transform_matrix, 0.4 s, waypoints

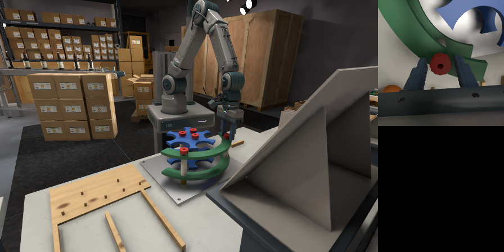R 483 97 150, 0 0 -100, -99 -13 0, 43. Base. Camera 1098 -338 470, -86 36 -36, 38 93 2
matrix: 0.131 -0.991 -0.002 0.483 -0.991 -0.131 0.001 0.097 -0.001 0.002 -1.000 0.150; gripper: 0.043
base: 0.000 0.000 0.000

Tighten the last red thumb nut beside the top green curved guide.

matrix: 0.906 -0.424 0.001 0.483 -0.424 -0.906 0.006 0.097 -0.002 -0.006 -1.000 0.150
